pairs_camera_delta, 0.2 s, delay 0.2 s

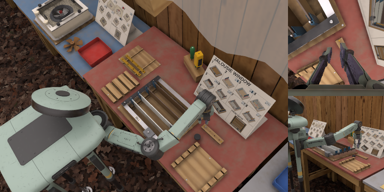R 333 137 1536, 11 51 85, 98 -20 -1, 23. Base. Camera 1520, -12 -52 -85

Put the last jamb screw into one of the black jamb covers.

position x=+29 y=+34 z=+39 rotation rx=-0.2 ry=+0.6 rz=-0.3
